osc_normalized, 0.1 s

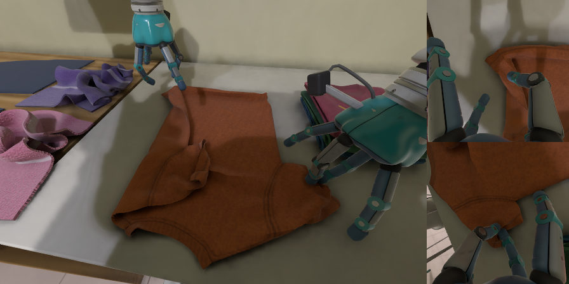R 309 -121 31, -13 36 -92, 32 -87 -38, 0, tips 0 -3 124, 75 0 122, 0 9 125, -76 0 122. L 531 196 69, -1 1 -100, 74 -67 -1, 45, tips 0 29 123, 94 0 110, 0 -29 123, -95 0 109. Base. Head 9 46. Camera 158 12 242, 69 10 -72, 15 -99 0

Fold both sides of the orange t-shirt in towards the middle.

[-0.006, 0.002, 0.004, 0.000, 0.000, 0.000, 1.00, 0.000, 0.000, 0.000, 0.000, 0.000, 0.000, 0.000, 0.000, 0.000, 0.000, 0.000, 0.000, -0.004, 0.003, -0.004, 0.000, 0.000, 0.000, 0.29, 0.000, 0.000, 0.000, 0.000, 0.000, 0.000, 0.000, 0.000, 0.000, 0.000, 0.000, 0.000, 0.004, 0.000, 0.000, 0.000, 0.000]
